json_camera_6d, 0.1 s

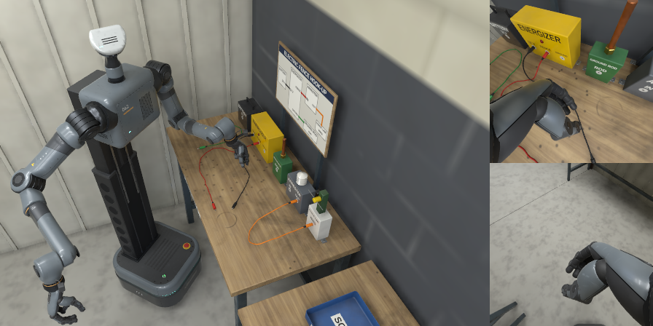R -584 524 1333, 57 55 61, -63 77 -9, 23, tips 17 27 123, 25 66 125, 6 67 124, -13 40 67. L -4 2 1828, 20 97 16, -28 21 -94, 23, tips 17 -27 124, 25 -67 125, 6 -67 125, -13 -40 67. Base. Camera 2246, -1 -74 -68
{"right": {"position": [-0.584, 0.524, 1.333], "rotation": [0.518, 0.333, -0.788, -0.635, 0.767, -0.093], "gripper": 0.023, "thumb": [0.017, 0.027, 0.123], "index": [0.025, 0.066, 0.125], "middle": [0.006, 0.067, 0.124], "ring": [-0.013, 0.040, 0.067]}, "left": {"position": [-0.004, 0.002, 1.828], "rotation": [0.940, -0.139, -0.311, -0.278, 0.212, -0.937], "gripper": 0.023, "thumb": [0.017, -0.027, 0.124], "index": [0.025, -0.067, 0.125], "middle": [0.006, -0.067, 0.125], "ring": [-0.013, -0.040, 0.067]}, "base": [0.000, 0.000, 0.000]}

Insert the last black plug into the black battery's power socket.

{"right": {"position": [-0.584, 0.524, 1.333], "rotation": [0.517, 0.333, -0.788, -0.635, 0.767, -0.093], "gripper": 0.023, "thumb": [0.016, 0.027, 0.123], "index": [0.025, 0.066, 0.125], "middle": [0.006, 0.067, 0.124], "ring": [-0.013, 0.041, 0.066]}, "left": {"position": [-0.006, 0.010, 1.828], "rotation": [0.894, -0.116, -0.432, -0.380, 0.311, -0.871], "gripper": 0.023, "thumb": [0.016, -0.027, 0.124], "index": [0.025, -0.067, 0.125], "middle": [0.006, -0.067, 0.124], "ring": [-0.013, -0.040, 0.067]}, "base": [0.000, 0.000, 0.000]}
